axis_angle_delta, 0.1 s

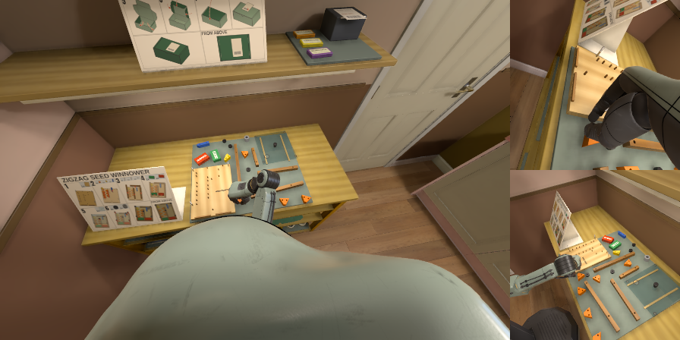R 430 -67 68, 0 0 -100, 53 85 0, 0, tips 19 45 148, 22 68 150, 8 52 90, -13 48 80. Base. Head -20 57. Camera 96 -24 855, 52 -19 -84, -34 -94 0

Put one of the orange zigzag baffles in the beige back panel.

position: 0.3 -0.1 0.0; rotation: -0.32 -0.57 0.76 4.6; gripper: 0.7; thumb: 0.0 -0.9 0.0; index: -0.1 0.8 0.0; middle: 0.0 0.0 -0.1; ring: 0.0 0.0 0.0
base: 0.0 0.0 0.0
